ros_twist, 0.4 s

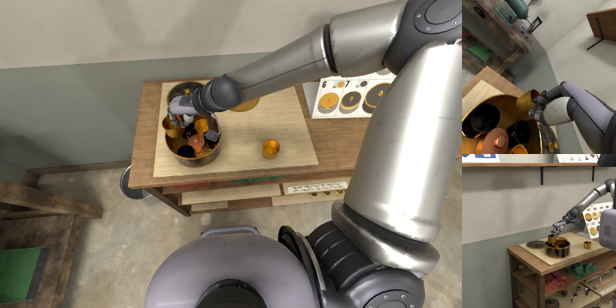R 433 109 152, 8 24 -97, 31 92 25, 0, tips 13 33 104, 20 45 106, 6 46 105, -8 35 47. Base. Head -5 64. Camera 113 -5 593, 44 -4 -90, -9 -100 0

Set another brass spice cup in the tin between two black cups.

twist: {linear: {x: 0.000, y: 0.000, z: -0.013}, angular: {x: 0.00, y: 0.00, z: 0.01}}
gripper: {position: 0.000}
thumb: {thumb_x: 0.000, thumb_y: 0.000, thumb_z: 0.000}
index: {index_x: 0.000, index_y: 0.000, index_z: 0.000}
middle: {middle_x: 0.000, middle_y: 0.000, middle_z: 0.000}
ring: {ring_x: 0.000, ring_y: 0.000, ring_z: 0.000}
cmd_vel: {linear: {x: 0.000, y: 0.000}, angular: {z: 0.000}}
head: {pan: 0.00, tilt: 0.00}
